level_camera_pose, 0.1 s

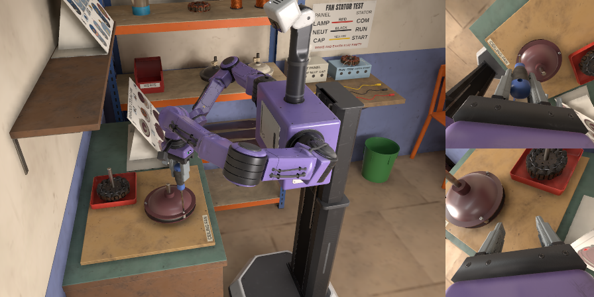R -217 903 1258, -47 71 -52, -74 0 68, 66. L -149 762 1009, 1 100 2, -83 0 55, 33. Base. Camera 988, -1 55 84, 100 1 0
R446726564453571448426500568066 L463691502501600502417500555033 B500500500

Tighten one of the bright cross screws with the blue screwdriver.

L463691502500600502400500497000
